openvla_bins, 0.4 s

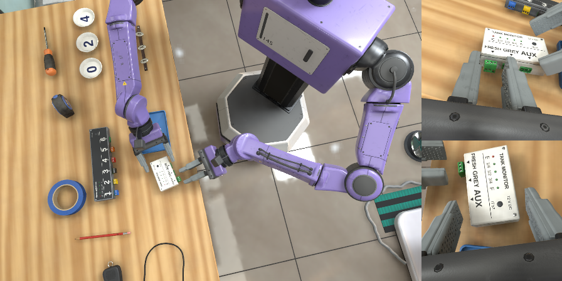R -166 69 963, 28 79 54, -92 39 -9, 76. L -79 111 957, -87 44 21, -40 -89 21, 28. Camera 994, 0 -23 -97

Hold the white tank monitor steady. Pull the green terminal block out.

128 130 135 128 128 128 207 118 135 135 126 123 129 68
